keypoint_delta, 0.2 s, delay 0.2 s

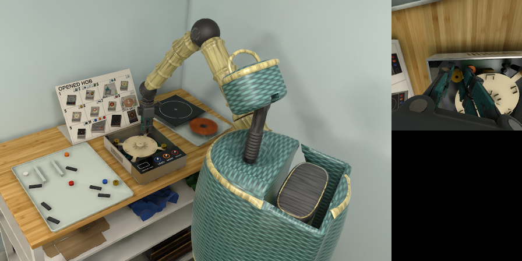R -140 1163 1665, 0 100 -1, 35 -1 -93, 22. Base. Camera 1233, 6 57 82, 100 -10 0

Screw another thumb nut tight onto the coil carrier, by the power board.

R499499500534500513473501492 B500500500
